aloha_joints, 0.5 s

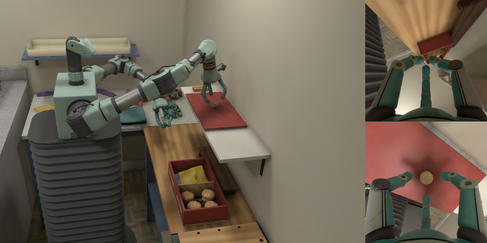R joints 116 4 -98 43 -116 117 -91, 650 -65 436, 21 -1 -98, 0 -100 1, 65, tips 0 -40 147, 35 21 147, -35 20 147. L joints 84 59 -97 117 -88 44 50, 461 132 186, 15 -70 -69, 97 24 -3, 14, tips 0 15 147, 13 -7 147, -13 -8 146. Torso joints 388. Base. Camera 127 -1540 1156, 22 85 -49, 97 -22 4
[1.462, 1.030, -1.702, 2.037, -1.535, 0.763, 0.866, 0.10, 0.000, 0.015, 0.147, 0.013, -0.007, 0.147, -0.013, -0.008, 0.146, 2.021, 0.078, -1.706, 0.754, -2.018, 2.050, -1.590, 0.46, 0.000, -0.040, 0.147, 0.035, 0.021, 0.147, -0.035, 0.020, 0.147, 0.388, 0.000, 0.000, 0.000]

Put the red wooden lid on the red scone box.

[1.462, 1.030, -1.701, 2.037, -1.534, 0.763, 0.864, 0.10, 0.000, 0.016, 0.147, 0.013, -0.007, 0.147, -0.014, -0.008, 0.146, 2.017, 0.079, -1.704, 0.757, -2.020, 2.043, -1.585, 0.46, 0.000, -0.040, 0.147, 0.035, 0.021, 0.147, -0.035, 0.020, 0.147, 0.388, 0.000, 0.000, 0.000]
